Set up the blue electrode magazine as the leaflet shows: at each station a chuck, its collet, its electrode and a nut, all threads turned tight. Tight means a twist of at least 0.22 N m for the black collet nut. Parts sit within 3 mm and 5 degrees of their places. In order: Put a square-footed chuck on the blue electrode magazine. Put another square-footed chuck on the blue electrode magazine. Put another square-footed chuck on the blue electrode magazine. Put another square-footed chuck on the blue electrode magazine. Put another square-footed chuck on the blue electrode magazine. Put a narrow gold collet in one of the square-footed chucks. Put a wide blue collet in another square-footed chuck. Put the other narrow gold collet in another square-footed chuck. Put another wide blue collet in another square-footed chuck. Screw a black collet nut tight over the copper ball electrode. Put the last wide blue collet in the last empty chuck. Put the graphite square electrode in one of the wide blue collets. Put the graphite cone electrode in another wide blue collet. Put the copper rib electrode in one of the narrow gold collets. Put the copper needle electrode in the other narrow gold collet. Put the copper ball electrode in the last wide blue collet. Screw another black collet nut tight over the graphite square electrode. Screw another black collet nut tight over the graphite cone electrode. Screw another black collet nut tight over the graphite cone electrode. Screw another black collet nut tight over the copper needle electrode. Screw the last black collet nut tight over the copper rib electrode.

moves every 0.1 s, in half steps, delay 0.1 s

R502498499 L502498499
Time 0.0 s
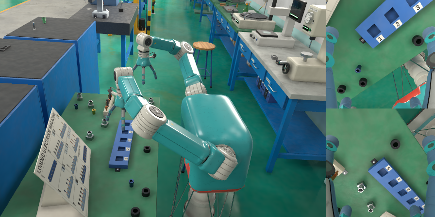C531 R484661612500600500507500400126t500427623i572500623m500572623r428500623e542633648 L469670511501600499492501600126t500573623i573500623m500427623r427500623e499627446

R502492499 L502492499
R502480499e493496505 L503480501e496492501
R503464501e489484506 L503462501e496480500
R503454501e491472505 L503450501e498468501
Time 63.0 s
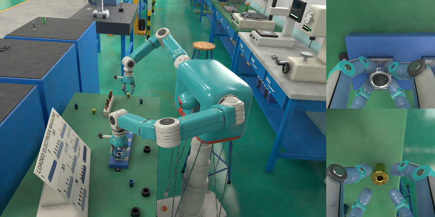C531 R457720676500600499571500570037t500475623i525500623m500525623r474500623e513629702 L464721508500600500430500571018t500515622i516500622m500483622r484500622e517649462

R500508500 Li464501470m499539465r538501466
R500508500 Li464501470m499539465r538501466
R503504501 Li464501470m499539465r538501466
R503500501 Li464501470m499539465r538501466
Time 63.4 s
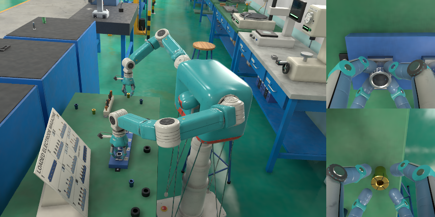C531 R457722676500600499571500570037t500475623i525500623m500525623r474500623e512630702 L464721508500600500430500571018t500515622i516500622m500483622r484500622e517649462

Li464501470m499539465r538501466
Li464501470m499539465r538501466
Rt500503500i497500500m500496500r504500500 L500500500t500477485i469501478m499534474r533501475
Rt500511500i489500500m500488500r512500500 Lt500491495i487501493m499515492r515501492
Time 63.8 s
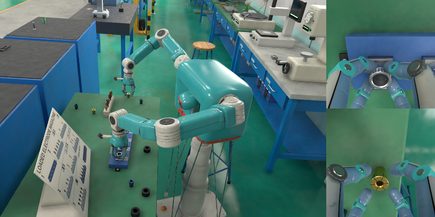C531 R457723676500600499571500570037t500475623i525500623m500525623r474500623e512630702 L464721508500600500430500571018t500515622i516500622m500483622r484500622e517649462

R499498498t500512500i488500500m500488500r512500500 L502498499500498500500t500501500i501500500m500500501r500500501
Rt500503499i495500498m500494498r505500498 Lt500502500i502500500m500498500r498500500
Rt500513493i481500490m500480489r519500489 L500496500t500503500i502500500m500497500r497500500
Rt500520487i471500481m500470479r529500480 L503474501t500503500i503500500m500497499r497500499
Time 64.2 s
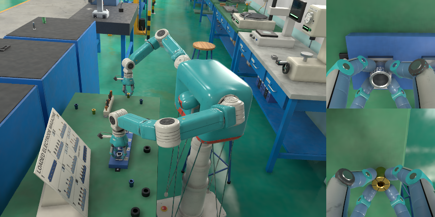C531 R457723676500600499571500570020t500483623i517500623m500517623r483500623e512630702 L464720508500600500429500571023t500518622i518500622m500481623r482500623e517649462

Rt500526482i465500473m500464472r535500473 L503446497t500507500i507500500m500494500r494500500
R503496501501498502500t500528479i463500468m500462466r537500468 L516440470t500506501i506500501
R503494501t500528478i462500467m500462465r538500467 L533452436
R502484499500500500500 L548470411t500502501r497500501e556470423
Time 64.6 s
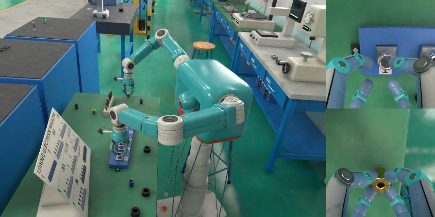C531 R457723676500600499571501571015t500485621i515500621m500514622r486500621e512630702 L467711504500600500429500571035t500524623i524500623m500476623r476500622e519644459

R501470497t500528479 L555486398
R503446480 L556494393t500501500i501500500
R506424453 L556496395
R508424424 L548506411
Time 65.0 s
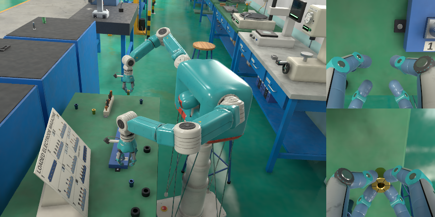C531 R457715673500600499571501570015t500486621i515500621m500514622r486500621e513627702 L478708482500600500429500571037t500525623i525500623m500475623r474500623e533639442

R509440405 L536520433
R508466392 L520522462
R509482383e439524474 L505514485
R511490378 L501506497
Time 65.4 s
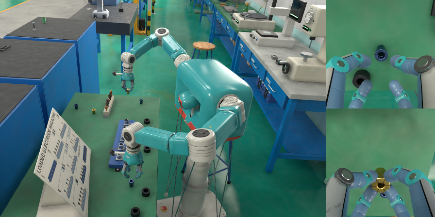C531 R458704652500600499571501570015t500486621i515500621m500514622r486500621e510628700 L484712470500600500429500571038t500526623i525500623m500475623r474500623e544640433

R511490378 L501500502
R512492380499500498500
R510492381
R512490380
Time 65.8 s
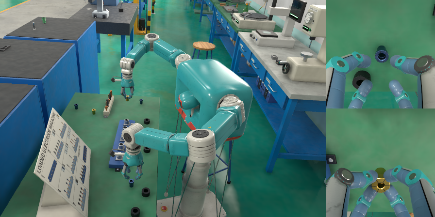C531 R460703625500600499571500570015t500486621i515500621m500514622r486500621e493635691 L484713470500600500429500571038t500526623i525500623m500475623r474500623e544640433

R511490378e422522408
R510492379
R511494382
R511506400500500500500
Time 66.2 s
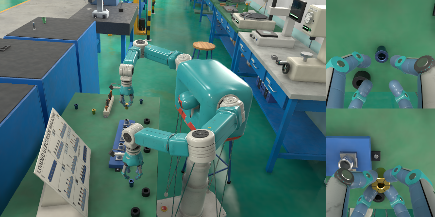C531 R462702598500600499571500570015t500486621i515500621m500514622r486500621e476640672 L484713470500600500429500571038t500526623i525500623m500475623r474500623e544640433

R510518424
R505520457
R503512486 L503498501500502500500
R502504499
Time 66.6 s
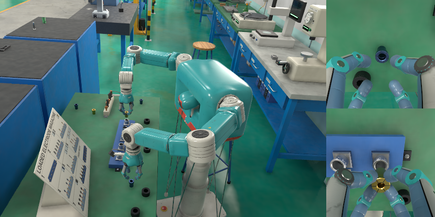C531 R463706584500600499571500570015t500486621i515500621m500514622r486500621e469645656 L484713470500600500429500571038t500526623i525500623m500475623r474500623e544640433

Ri462499466m500461465r537499468
hold
hold
R501498502
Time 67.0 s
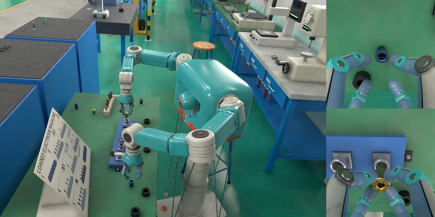C531 R463706584500600499571500570015t500486621i515500621m500514622r486500621e469646656 L484713470500600500430500571038t500526623i525500623m500475623r474500623e544640433

R503502501 L500500500
R503506501 L500506500
R503508501 L499508503
R503508501502500499500 L499508503
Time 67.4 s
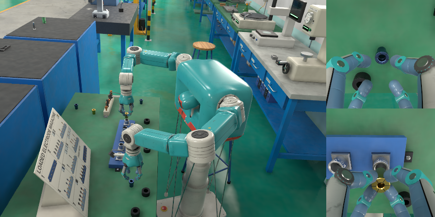C531 R463707584500600499571500570015t500486621i515500621m500514622r486500621e469646656 L484714470500600500430500571038t500526623i525500623m500475623r474500623e544641434

R503508501 L501508502
R503508501 L500508500
R503510501 L500508500
R502510499 L498508501
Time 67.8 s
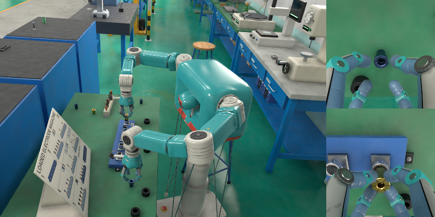C531 R463710585501600500571500570015t500486621i515500621m500514622r486500621e468647656 L483716470500600500430500571038t500526623i525500623m500475623r474500623e543642434

R502508499 L499508503
R502508499 L501508502
R503508501 L501508502
R501508502 L501508502
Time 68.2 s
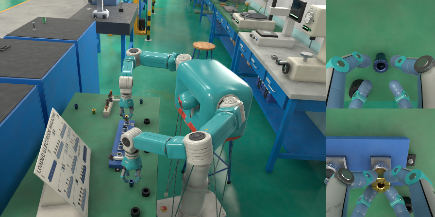C531 R463712584501600500571499570015t500486621i515500621m500514622r486500621e468649656 L483719470500600500430500571038t500526623i525500623m500475623r474500623e543644434

R500508500 L500508500
R502508499 L500508500
R503508501i462499466r537499469 L502510499
R503508501 L503510501
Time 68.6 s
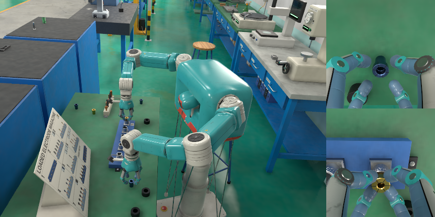C531 R463715584501600500571500570015t500486621i515500621m500514622r486500621e468650655 L483721470500600500430500571038t500526623i525500623m500475623r474500623e542645435

L503508501
R502498499 L502498499
L500494500
hold
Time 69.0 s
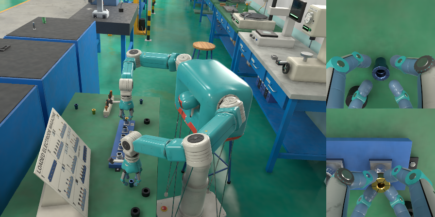C531 R463715584501600500571500570015t500486621i515500621m500514622r486500621e468651655 L483723470500600500430500571038t500526623i525500623m500475623r474500623e542646435

R501498502
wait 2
Rt500527480i464499468m500462467r536499471
Rt500514492i479499488m500479487r520499489 L503498501
R503498501500502500500t500499500i499500500m500499500r501500500 L503500501
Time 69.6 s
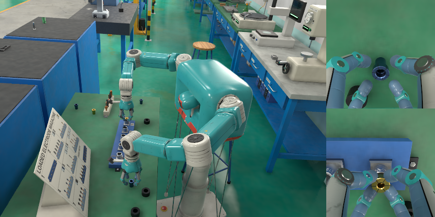C531 R463715584501600500571500570015t500486621i515500621m500514622r486500621e469651655 L483723470500600500430500571038t500526623i525500623m500475623r474500623e542646435

Rt500498500i501500500m500501500r499500500 L503504501
R502494499t500498500i502500500m500502500r498500500 L502504499
R500476500t500497499i503500499m500503499r497500499
R495456504t500493500i507500500m500508500r493500500 L501498502
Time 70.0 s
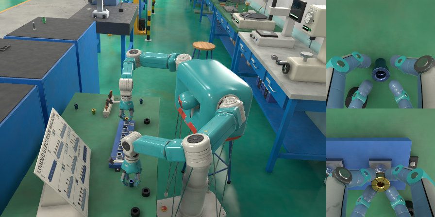C531 R463715584501600500572499570021t500482622i517500622m500517623r483500622e469651655 L483724470500600500430500571038t500526623i525500623m500475623r474500623e542646435

R470450516t500493501i508500500m500508500r492500500
R440458529i506500501m500507501r493500501
R414472537
R400484540t500499501i502500501
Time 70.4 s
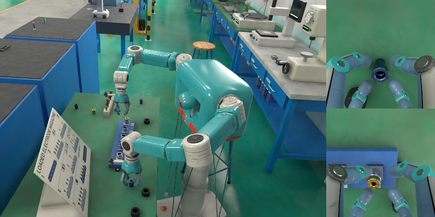C531 R454706589501600500572500570035t500476622i524500622m500524623r476500622e469646658 L483724470500600500430500571038t500526623i525500623m500475623r474500623e542646435

R394490542
R394492542499500503500
R396492546t500499500
R400494551
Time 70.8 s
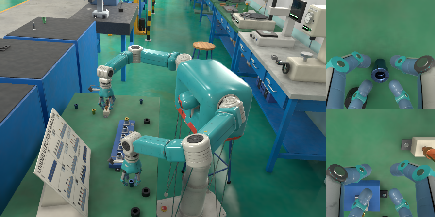C531 R431704598501600500572500569037t500475623i525500623m500525623r475500623e470645659 L483724470500600500430500571038t500526623i525500623m500475623r474500623e542646435

R408502561 L502498499
R419514569
R442528563
R462538547
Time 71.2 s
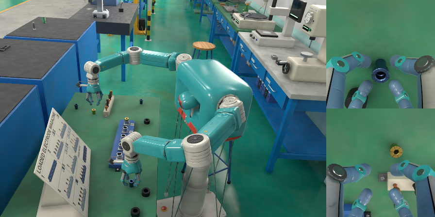C531 R412706612501600500572500569038t500474623i526500623m500525623r475500623e469647656 L483724470500600500430500571038t500526623i525500623m500475623r474500623e542646435

R481530524
R497516508
hold
R503498501
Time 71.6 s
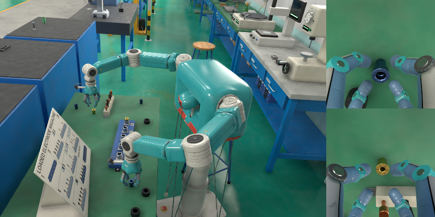C531 R409712616501600500572500570038t500474623i526500623m500525623r475500623e468650656 L483724470500600500430500571038t500526623i525500623m500475623r474500623e542646435

hold
hold
R503522503 Lt500496500i496500500m500503500r504500500
R507544506 L503496501500498500500t500488500i488500500m500511500r512500500
R507544506 Lt500488500i488500500r512500500
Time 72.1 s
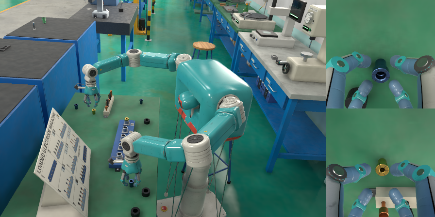C531 R409714617500600500572500570038t500474623i526500623m500525623r475500623e469651656 L483724470500600500430500571037t500525623i525500623m500475623r475500623e542646435

R503530503 Lt500496500i496500499m500504500r504500499
R502518499 Lt500491496i486500493m500513494r514500493
R502510499 Lt500482489i474500483m500525484r526500483
R503504501 Lt500475483i466500474m500534474r534500474
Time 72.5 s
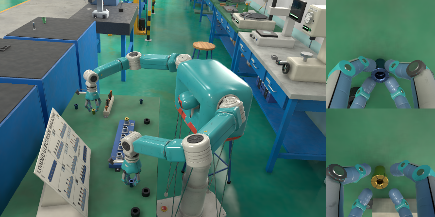C531 R409722617501600500572500570038t500474623i526500623m500525623r475500623e469655656 L483724470500600500429500571020t500516623i517500623m500483623r483500623e542646435

L500496500t500474481i464500471m500535471r535500471
L502484499t500474481i464500471m500535472r535500471
L501468502t500474481i464500470m500536471r536500470
L500442504t500474480i464500469m500536470r536500469
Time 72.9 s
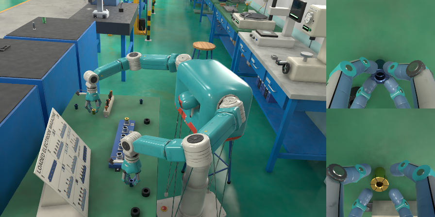C531 R409723617501600500572500570038t500474623i526500623m500525623r475500623e469655656 L483723470500600500429500571016t500514622i514500622m500485621r485500622e542646435

L498422505
L498422505
R502496499 L499440503500502500500i463500468m500537469r537500469
L501466502
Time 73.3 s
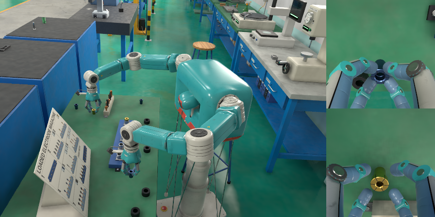C531 R409723617500600500572500570038t500474623i526500623m500525623r475500623e469655656 L482709471500600500429500571016t500514622i514500622m500485621r486500622e543639434

Lt500473479i463500467m500537468r537500468
hold
hold
Rt500508500i492500500m500492500r507500500 L502498499
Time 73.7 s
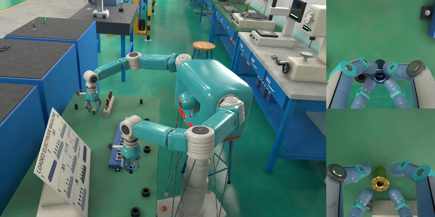C531 R409723617501600500572500570038t500474623i526500623m500525623r475500623e469655655 L482705471500600500430500571016t500514622i514500622m500485621r486500622e543637434

R503496501498498501500t500512500i488500500m500488500r511500500
Rt500512500i488500500m500488500r511500500
R501498502t500504498i493500497m500493497r506500497
Rt500514492i480500488m500480488r520500489
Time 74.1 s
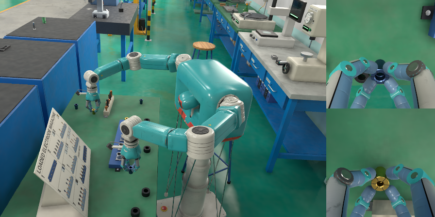C531 R409723617500600499571500570020t500484623i517500624m500517624r482500623e469655656 L482705471500600500430500571016t500514622i514500622m500485621r486500622e543638434

Rt500523484i468500476m500468476r532500477
Rt500527481i464500471m500464471r536500472
R502494499t500528479i463500467m500462467r537500468
R502484499t500528478m500462466r538500467
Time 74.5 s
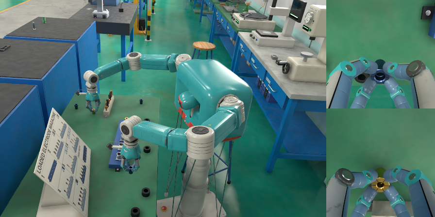C531 R409723617500600499571500570016t500485622i514500622m500515622r485500621e469655656 L482705471500600500430500571016t500514622i514500622m500485621r486500622e543638434

R503468497i463500466
R514442482
R526422462
R540426438502500499500
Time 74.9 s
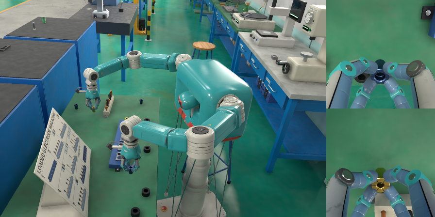C531 R410717615500600499571501570015t500486621i514500621m500515622r485500621e469652657 L482705471500600500430500571016t500514622i514500622m500485621r486500622e543638434

R552444418
R560466404
R562482399
R564490399
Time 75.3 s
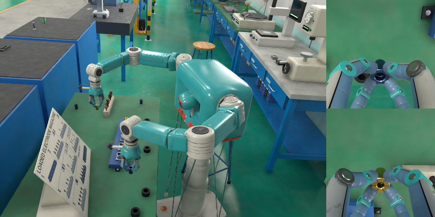C531 R420705599500600500571500570015t500486621i514500621m500515622r485500621e468647653 L482705471500600500430500571016t500514622i514500622m500485621r486500622e543638434

R566492398
R566490398
R566490398
R564492399e496494427
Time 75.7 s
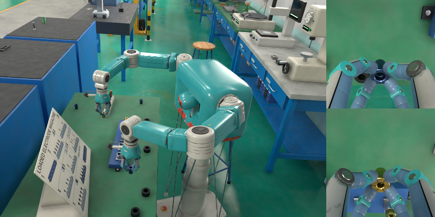C531 R434703576500600500571500570015t500486621i514500621m500515622r485500621e465647641 L482705471500600500430500571016t500514622i514500622m500485621r486500622e543638434

R564492399
R564490399
R566490398
R564492399
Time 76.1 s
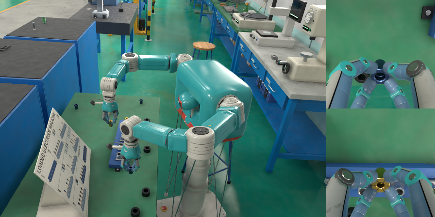C531 R447702554500600500571500570015t500486621i514500621m500515622r485500621e465646624 L482705471500600500430500571016t500514622i514500622m500485621r486500622e543638434

R563496401
R554508417
R540520438
R521518466
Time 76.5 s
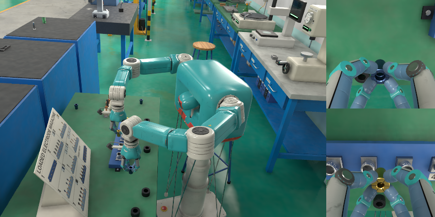C531 R460703533500600500571500570015t500486621i514500621m500515622r485500621e469646604 L482705471500600500430500571016t500514622i514500622m500485621r486500622e543638434

R507512491
R501504502499502498500
hold
R503496501500500500500
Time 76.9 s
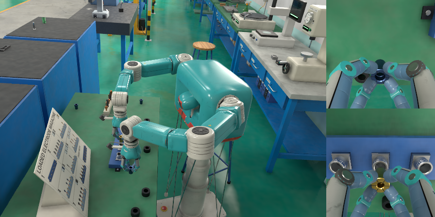C531 R462706528501600499572500570015t500486621i514500621m500515622r485500621e471648600 L482705471500600500430500571016t500514622i514500622m500485621r486500622e543638434

hold
R503498501
R502502499
R502506499
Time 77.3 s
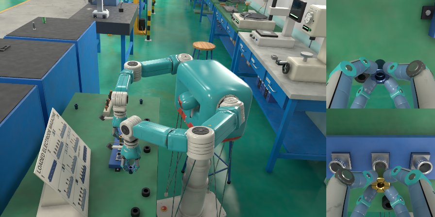C531 R462706528501600499572500570015t500486621i514500621m500515622r485500621e471648600 L482705471500600500430500571016t500514622i514500622m500485621r486500622e543638434

R502508499
R502508499
R503508501
R503508501
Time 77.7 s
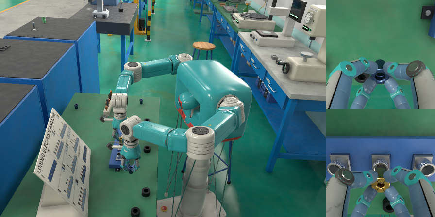C531 R462708528501600499572500570015t500486621i514500621m500515622r485500621e471649599 L482705471500600500430500571016t500513622i514500622m500485621r486500622e543638434

R503508501
R502506499
R502506499
R503506501
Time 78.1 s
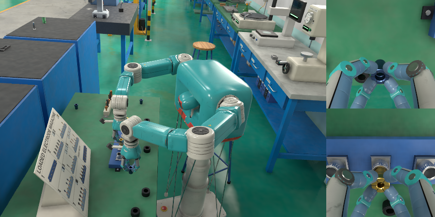C531 R462711528501600499572500570015t500486621i514500621m500515622r485500621e472651599 L482705471500600500430500571016t500514622i514500622m500485621r486500622e543638434

R501508502
R501508502
R502508499
R502506499
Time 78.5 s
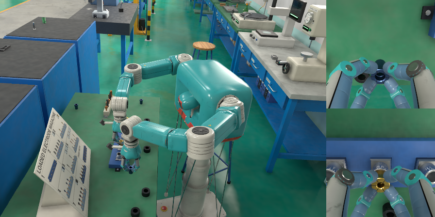C531 R462713528501600500572500570015t500486621i514500621m500515622r485500621e472652599 L482705471500600500430500571016t500514622i514500622m500485621r486500622e543638434

R503506501
R503508501
hold
hold
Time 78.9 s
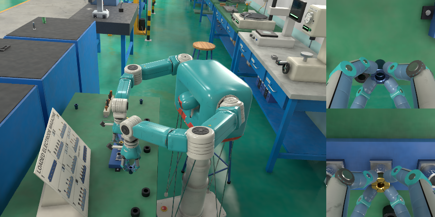C531 R462715528501600500572500570015t500486621i514500621m500515622r485500621e472653599 L482705471500600500430500571016t500513622i514500622m500485621r486500622e543638434

Rt500522485i469500477m500468476r531500477 Li463500468r537500470
Rt500508496i488500494m500487494r512500494
Rt500499500i501500500m500501500r499500500
R503496501t500498500i502500500m500502500r498500500
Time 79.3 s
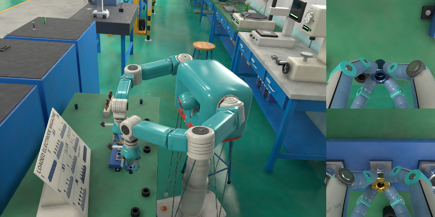C531 R462715528501600499572500570016t500485621i514500622m500515622r485500622e472653599 L482705471500600500430500571016t500514622i514500622m500485621r486500622e543638434

R501476502500498500500t500497500i503500500m500503500r497500500
R501456508t500497500i503500500m500503500r497500500
R507450542t500493500i508500500m500508500r493500500
R513458580t500493501i507500501r494500501
